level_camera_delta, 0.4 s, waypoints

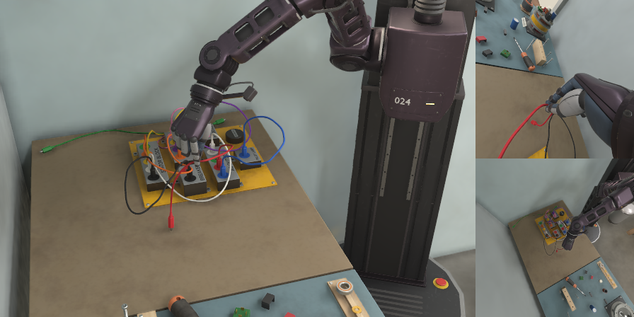R -91 643 983, -9 100 2, -48 -2 -88, 0, tips 14 34 105, 20 41 105, 5 37 53, -8 36 47, -18 35 43. Base. Camera 829, -1 55 84, 100 1 0

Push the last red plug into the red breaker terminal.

R598621483500500500500t500514495i496488495m500500500r500500500l501499500
